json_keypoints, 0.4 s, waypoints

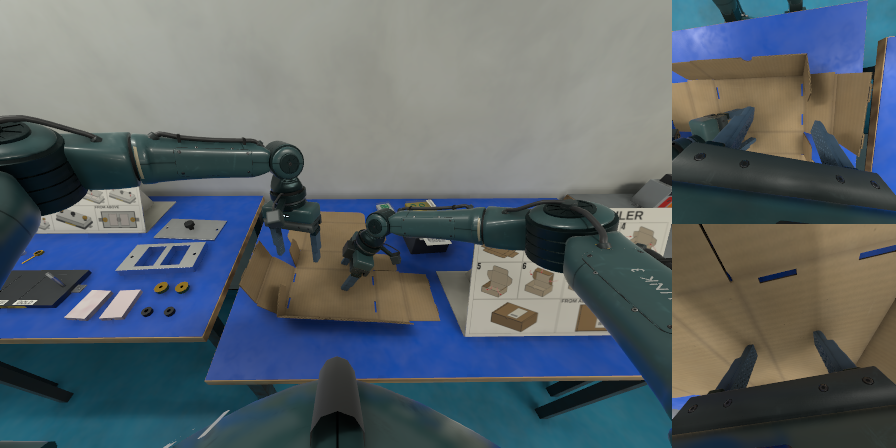R 517 -26 17, 1 39 -92, -100 2 0, 79. L 460 88 168, -18 -5 -98, 31 95 -10, 80. Base. Head 0 40. Camera 111 0 545, 77 0 -64, 0 -100 0
{"right": {"points": [516.0, -72.2, 128.1, 566.7, -26.6, 17.6, 467.4, -24.8, 17.4]}, "left": {"points": [481.1, 93.7, 285.8, 475.4, 135.1, 162.6, 444.7, 40.5, 172.9]}, "base": [0.0, 0.0, 0.000], "head": [0.005, 0.701]}

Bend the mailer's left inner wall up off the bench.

{"right": {"points": [515.0, -61.2, 119.6, 567.8, -17.5, 9.1, 467.9, -13.9, 8.0]}, "left": {"points": [476.5, 105.9, 277.3, 487.3, 140.4, 152.5, 441.1, 52.5, 164.2]}, "base": [0.0, -0.1, 0.000], "head": [0.003, 0.701]}
